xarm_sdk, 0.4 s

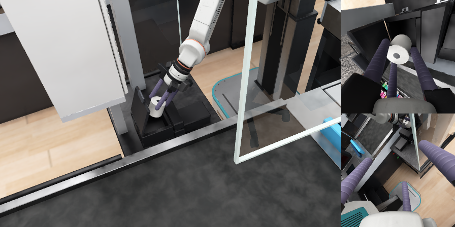R 422 28 347, 38 71 -60, 93 -26 27, 116. L 727 379 82, 62 0 -78, -78 0 -62, 56. Camera 924 1206 987, -18 -63 -75, -93 37 -9
right.set_servo_cartesian([422.0, 27.5, 346.9, 155.8, -49.2, 92.8])
right.set_gripper_position(850)
left.set_servo_cartesian([727.4, 378.7, 82.4, -141.4, 0.0, -90.1])
left.set_gripper_position(410)

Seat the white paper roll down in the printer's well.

right.set_servo_cartesian([421.1, 28.5, 347.2, 155.7, -49.2, 92.9])
left.set_servo_cartesian([749.1, 379.2, 60.4, -145.5, -0.1, -90.1])
left.set_gripper_position(340)
